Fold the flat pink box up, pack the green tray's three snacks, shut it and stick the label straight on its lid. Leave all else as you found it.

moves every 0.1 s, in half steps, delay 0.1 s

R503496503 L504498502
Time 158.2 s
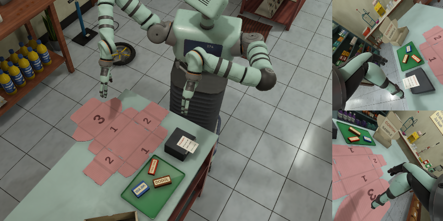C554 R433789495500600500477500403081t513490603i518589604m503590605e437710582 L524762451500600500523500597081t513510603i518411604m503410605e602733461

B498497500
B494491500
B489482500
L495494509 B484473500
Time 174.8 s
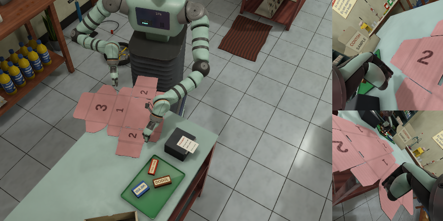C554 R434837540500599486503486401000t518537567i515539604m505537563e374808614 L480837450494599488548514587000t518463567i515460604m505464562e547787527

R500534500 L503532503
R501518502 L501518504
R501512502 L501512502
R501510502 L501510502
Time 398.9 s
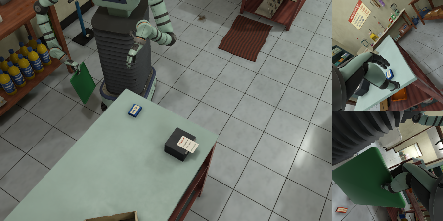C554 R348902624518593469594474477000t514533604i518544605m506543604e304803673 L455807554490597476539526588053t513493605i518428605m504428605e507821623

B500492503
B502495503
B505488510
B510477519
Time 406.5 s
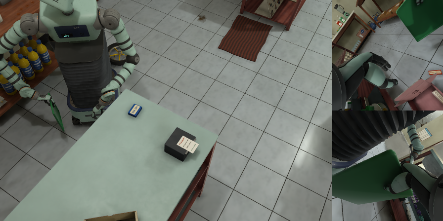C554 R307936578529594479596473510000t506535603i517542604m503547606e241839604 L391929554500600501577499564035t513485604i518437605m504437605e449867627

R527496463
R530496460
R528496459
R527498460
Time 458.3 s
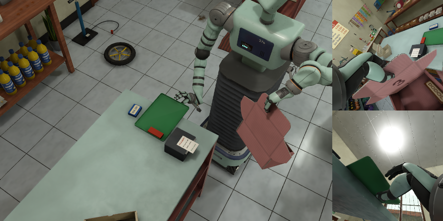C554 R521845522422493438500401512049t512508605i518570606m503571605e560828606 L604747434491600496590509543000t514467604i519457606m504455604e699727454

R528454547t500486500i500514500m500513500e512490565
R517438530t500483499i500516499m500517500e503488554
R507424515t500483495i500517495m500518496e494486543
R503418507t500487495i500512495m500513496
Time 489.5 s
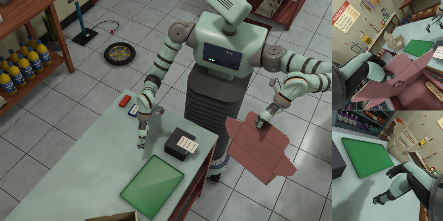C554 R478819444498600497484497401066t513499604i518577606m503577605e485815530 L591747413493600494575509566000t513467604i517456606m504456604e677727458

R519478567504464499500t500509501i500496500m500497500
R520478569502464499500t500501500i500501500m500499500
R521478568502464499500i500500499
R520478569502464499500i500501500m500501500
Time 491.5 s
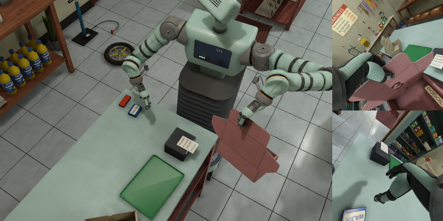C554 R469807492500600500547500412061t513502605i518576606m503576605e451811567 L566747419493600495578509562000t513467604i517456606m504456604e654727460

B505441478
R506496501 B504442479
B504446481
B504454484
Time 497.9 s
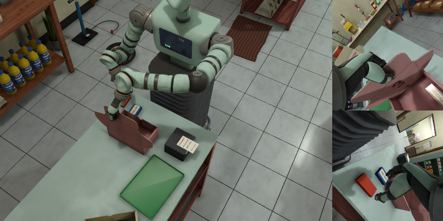C554 R447825518487596474590500455057t513505605i518574605m503574605e442825594 L446785451501599512555490583006t513471604i518453606m504452604e534736459

Lt499515500i500483500m500485501
Lt500513500i500486500m500486501
hold
Lt500504500
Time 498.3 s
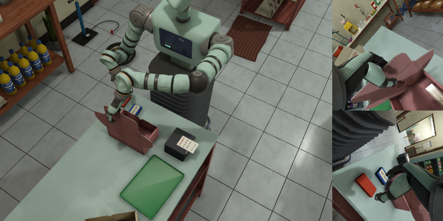C554 R447825518487596474590500455057t513505605i518574605m503574605e442825594 L446785451501599512554490583037t513485604i517436605m504436605e534736459

hold
hold
R503498500 L503498503
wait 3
R503494497502516496500t500505500i500495500m500494500 L503450500
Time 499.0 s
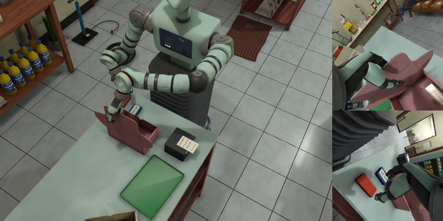C554 R447825518487596474589500455057t513505605i518574605m503574605e442825594 L446785451501599512554490583040t513487604i517435605m504435605e534736459

R505490493502532493500t500511500i500489500m500489500e521508494 L504408502500502500500t500502500i500498500m500498500
R505488493502536493500t500504500i500498500m500499500e528510490 L511412507498512501500t500507500i500493500m500493500
R505488493502536493500i500499500m500499500e526510491 L520436512497524503500
R507490492502536493500t500503500i500497500m500496500e524508491 L525464515497532503500
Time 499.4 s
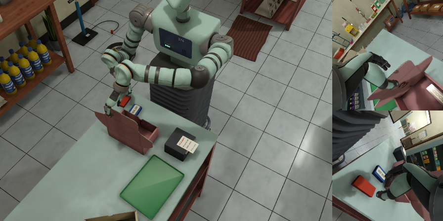C554 R447823517486597478577497436044t513511605i518568606m504568606e447827593 L447769452501599511560491579047t513490604i517431605m504431605e537728459

R505490491502536493500m500495500e524508491 L527488517497536503500t500502500
R505488491502536493500m500496500e524506488 L529498517497538503500
R505490493502536493500t500503500i500497500e520504489 L528498519497538503500
R505490493502536493500t500508499i500494499m500497499e499500498 L528498519497536503500
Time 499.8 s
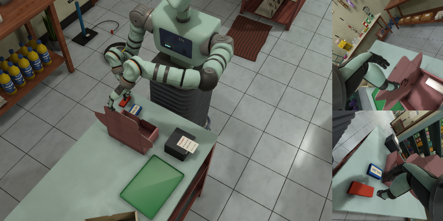C554 R448821515487598484556494417037t513514605i518564606m504564606e452828591 L453767455502600507580494560053t513494604i517428605m504428605e546731455

R505488493502536493500t500501500i500499500m500499500e490498498 L529496520497536503500
R502488493502538493500i500501500e507502489 L526496520497538503500
R502490493502538493500e516504485 L526498520498536501500
R505490493502536493500e494498489 L528498519498536501500
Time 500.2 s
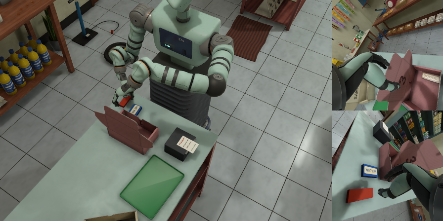C554 R448820513488599490530494405033t513517605i518562605m504563605e453828590 L459767459501600504594497535053t513494604i517428605m504428605e553735452

R505488493502536493500e490496488 L528498519497536503500
R504488492502536493500e496498483 L526500520497538503500
R504490492502536493500e491496482 L528508516497536503500t500502500i500497500m500497500
R502490493502536493500e489496480 L525542505498526501500t500508500i500492500m500492500
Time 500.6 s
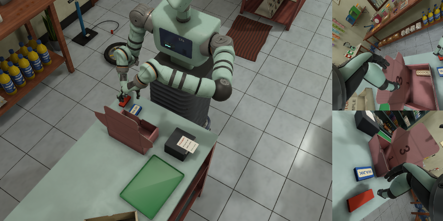C554 R449818511492600495498495400034t513516605i518563605m504563605e451828587 L466768463500600500600500504054t513494604i517427605m504427605e559740450

R502490493502536493500e488496476 L521576494500516500500t500508500i500492500m500492500
R502490493502536493500e496498473 L514596486500508500500
R502488493502536493500e496496470 L512600483
R505488493502536493500e496494470 L511600481
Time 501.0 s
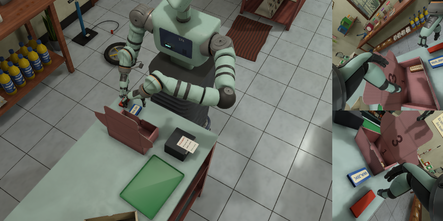C554 R450816509497600499470498405035t513516605i518563605m504563605e449827581 L469788460500600500600500496069t512502604i517420605m504420605e564754449

R504490489502534493500e495492465 L509600482
R501494460502522496500e473484455 L509602485
R499498429 L507602489
R496498416 L503602495
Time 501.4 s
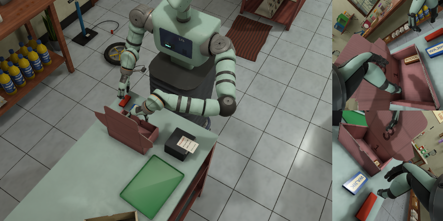C554 R450815500500600501454501411035t513516605i518563605m504563605e446823571 L471812457500600500600500496070t512502604i517420605m504420605e567768451

R496498413 L502602499
R498500414 L501602502
R499504419 L503596503
R498528434 L503568503
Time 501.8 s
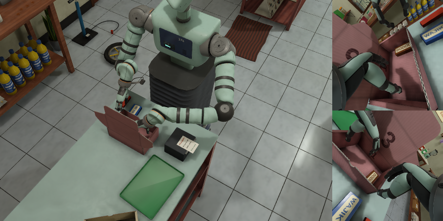C554 R449816483500600502454501411035t513516605i518563605m504563605e441817558 L471832456500600501600500496070t512502604i517420605m504420605e566781455

R499554454 L501538502
R498570478 L500524503
R499574496 L500520503
R500548503 L503512503
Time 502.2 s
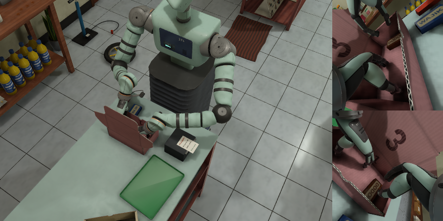C554 R449831474500600501454501411035t513516605i518563605m504563605e437816560 L471842456500600500600500496070t512502604i517420605m504420605e566786457

L503504503
R500500500
hold
R500498500 Lm500499501
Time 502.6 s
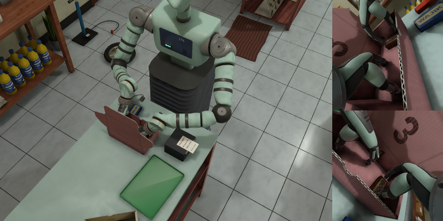C554 R449833475500600501455500411035t513516605i518563605m504563605e437816561 L471842456499600500600501497070t512502604i517419605m503419604e566786457

R501506502
R501514502 Lt501501500m500499502
R500516503
R501516502
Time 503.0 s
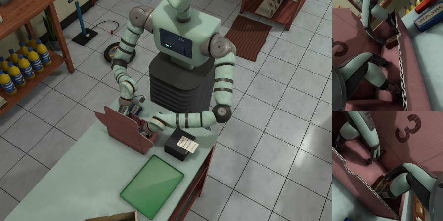C554 R449836475500600500455500411035t513516605i518563605m504563605e437817562 L471842456499600500600501496070t512502604i517419605m503420605e566786457

R503510495
R504504486 Lt500499500
R506504482i500501500m500501500
R508504481 L500504500
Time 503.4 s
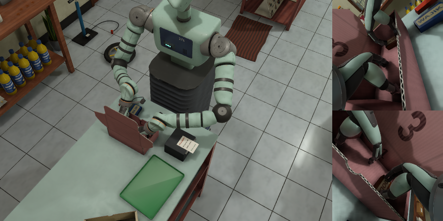C554 R450837473500600500455500411036t511514605i517562605m504562605e438816560 L471842456499600500600501497071t513503604i517419605m503419606e566786457

R508504481t502502500i500502500
R508504481
R506504482t503503499m500502500
R507500484t504504499m500501500 Lm501498500
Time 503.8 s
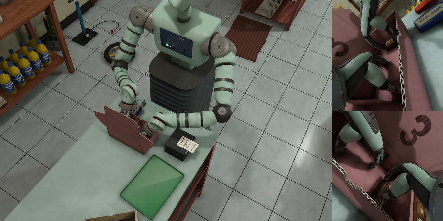C554 R451837469500600501455501411038t510512605i517563605m503563605e439815556 L471842456498600500600502497070t513502604i517419605m503420606e566786457

R505482491t505506500
R504462499
R503468503t500501500 Lt499500500
R500486503t499499500m500499500 Lm500498501
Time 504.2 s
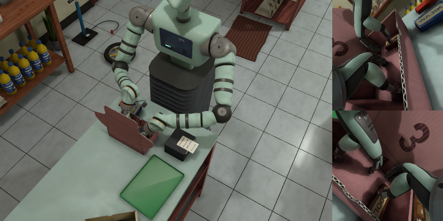C554 R452833467500600501455501411034t515517604i517564605m503564605e440814554 L471842456499600500600501497070t513502604i517419605m504420605e566786457

Rt498498500
Lm500498501
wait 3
R498498501 Lm499497501
hold
hold
R484502513506494513500t500496500i500503500m500503500
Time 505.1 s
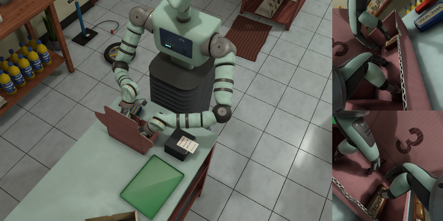C554 R452832467500600500455500411035t513516604i517564605m503563605e440814554 L471842456499600500600501496070t513502604i517419605m503419605e566786457

R469506522511488527500t500495500i500504500m500505500
R463508525512486531500m500504500
R465508523513488528500
R479508515508492517500
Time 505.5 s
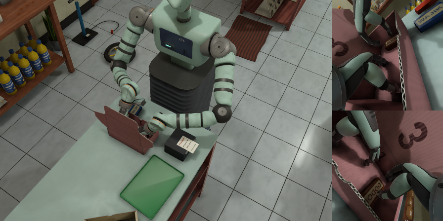C554 R445834472481598507462499407043t513512604i518567605m503567605e435813556 L471842456499600500600501496070t513502604i517419605m503419605e566786457

R492508506
R500510503501500502500e494496499
R500512500 Lm500497500
R500510500
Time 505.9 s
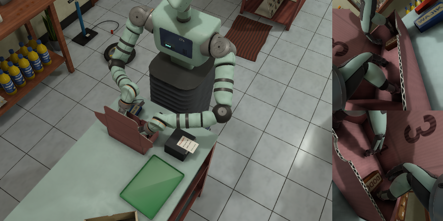C554 R443836473475596509464500407044t513511604i518567605m503567605e434813557 L471842456499600500600501496070t513502604i517419605m503419605e566786457

R501510502
R504512499
R511512494
R518506491
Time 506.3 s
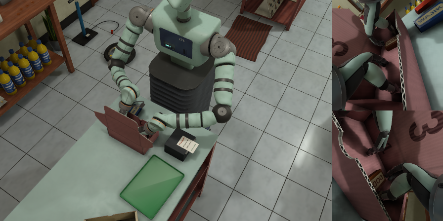C554 R444839472476597509464500407044t513511604i518567605m503567605e435813557 L471842456499600500600501496070t513502604i517419605m503419605e566786457

R522500490
R524500488 Lm500497501
R520494489
R506454498498502494500
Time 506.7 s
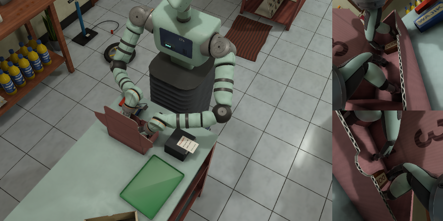C554 R449840469475596510464500407044t513511604i518567605m503567605e438813554 L471842456499600500600501496070t513502604i517419605m503419605e566786457

R492414506494504489500e500494487
R488398510493506485500e500492484
R487400516492506481500t500497500i500503500m500503500e506494485
R490424542493506482500t500492500i500508500m500508500e499502508
